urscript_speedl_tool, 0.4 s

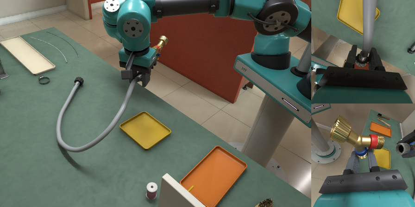R 15 443 779, 73 40 -56, -42 -40 -82, 25. L -21 435 637, 9 99 9, -92 5 39, 32. Camera 617, 4 64 77, 100 -6 0

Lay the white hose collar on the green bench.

speedl(in_tool([-0.046, -0.010, -0.109, 0.26, -0.59, -0.20]), a=5) # right
rq_move(254) # right
speedl(in_tool([0.064, 0.097, 0.087, -0.30, 0.38, -0.09]), a=5) # left
rq_move(255) # left
